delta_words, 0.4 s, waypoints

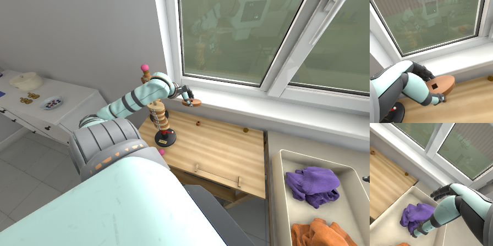R 466 375 48, -19 98 8, 35 0 94, 77, tips 12 -5 105, 18 84 105, 4 84 105. L 14 397 458, 51 86 -7, -14 0 -99, 36, tips 13 -15 105, 17 -63 106, 3 -63 105. Base. Head 51 49. Camera 679, -4 78 63, 100 5 0

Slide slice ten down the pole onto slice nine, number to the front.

R right 0 tipaway 0t500500500i500501500m500500500 L left 80 up 76 near 8 cw 8 close 14t500478495i500515497m500508498 B500500500
